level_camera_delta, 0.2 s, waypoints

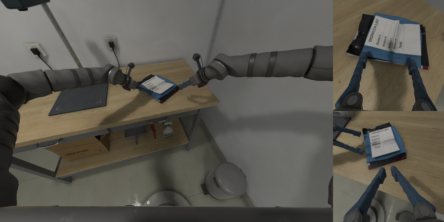R 97 398 556, -45 72 52, 76 0 66, 15. L -155 476 627, 43 74 53, 78 -1 -63, 124. Camera 525, 0 74 67, 100 0 0

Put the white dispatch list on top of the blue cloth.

L501510501495499504500
